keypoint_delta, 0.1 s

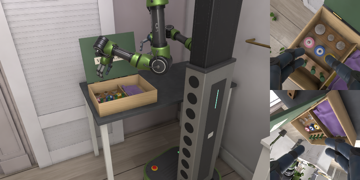R 54 434 1424, -57 69 -45, 82 54 -20, 40, tips 0 -29 146, 12 27 147, -12 28 147. L -217 500 1183, -27 95 14, 53 2 85, 40, tips 0 29 146, 12 -28 147, -12 -28 147. Base. Camera 715, -2 46 89, 100 4 0

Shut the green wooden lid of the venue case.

R519494527480467497480475477t500500500i500500500m500500500 L468493477488499502496498487t500500500i500500500m500500500 B500500500
